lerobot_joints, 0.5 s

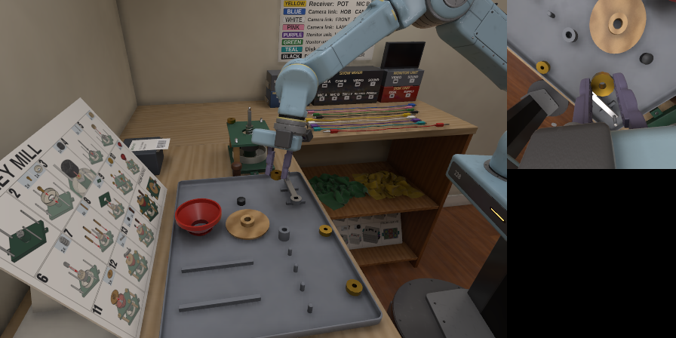R joints 1 52 18 76 -7 52 -79, 695 162 123, 11 33 -94, 95 -32 0, 25. Torso joints 582. Camera 710 713 451, 8 -86 -50, -100 -9 0
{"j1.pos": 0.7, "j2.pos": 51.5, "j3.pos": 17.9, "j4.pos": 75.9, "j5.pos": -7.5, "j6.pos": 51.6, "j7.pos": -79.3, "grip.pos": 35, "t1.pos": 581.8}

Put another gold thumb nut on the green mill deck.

{"j1.pos": 6.1, "j2.pos": 56.8, "j3.pos": 12.5, "j4.pos": 57.5, "j5.pos": -9.3, "j6.pos": 64.0, "j7.pos": -76.4, "grip.pos": 30, "t1.pos": 581.7}
